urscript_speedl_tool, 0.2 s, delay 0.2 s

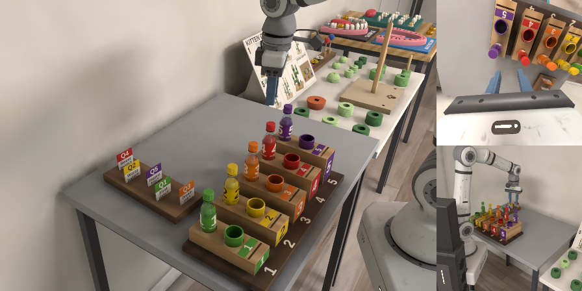R 135 404 850, 0 100 1, -26 1 -97, 36. Base. Camera 1417, 1 54 84, 100 -1 0

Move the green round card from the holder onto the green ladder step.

speedl(in_tool([-0.252, 0.124, 0.096, -0.03, 0.00, -1.15]), a=5)
rq_move(216)
set_base([0.000, 0.000, 0.00])
